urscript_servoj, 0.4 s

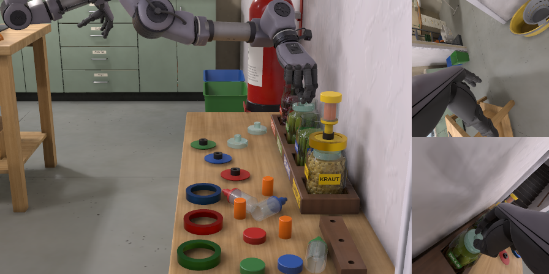R joints 22 25 61 -23 -85 91, 474 -615 138, -2 -14 -99, -14 -98 14, 9, tips 14 35 123, 22 59 125, 5 59 125, -12 43 56, -28 40 51. L joints -16 15 124 -20 -101 -1, 274 436 180, -48 48 -73, -87 -29 39, 96, tips 15 12 123, 26 -105 124, 5 -106 125, -16 -106 122, -40 -102 103. Torso joints 738. Base. Camera -376 -1706 507, 44 84 -33, 88 -47 0
servoj([0.3898, 0.4291, 1.0665, -0.3936, -1.4790, 1.5824]) # right
rq_move(231) # right
set_thumb([0.014, 0.035, 0.123]) # right
set_index([0.022, 0.059, 0.125]) # right
set_middle([0.005, 0.059, 0.125]) # right
set_ring([-0.012, 0.043, 0.056]) # right
set_little([-0.028, 0.040, 0.051]) # right
servoj([-0.2767, 0.2649, 2.1720, -0.3521, -1.7679, -0.0189]) # left
rq_move(0) # left
set_thumb([0.015, 0.012, 0.123]) # left
set_index([0.026, -0.105, 0.124]) # left
set_middle([0.005, -0.106, 0.125]) # left
set_ring([-0.016, -0.106, 0.122]) # left
set_little([-0.040, -0.102, 0.103]) # left
set_torso([0.738])
set_base([0.000, 0.000, 0.0000])

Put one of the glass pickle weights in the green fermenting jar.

servoj([0.3888, 0.4114, 1.0420, -0.4435, -1.4566, 1.6057]) # right
rq_move(255) # right
set_thumb([0.017, 0.059, 0.113]) # right
set_index([0.021, 0.048, 0.121]) # right
set_middle([0.005, 0.047, 0.119]) # right
set_little([-0.028, 0.041, 0.050]) # right
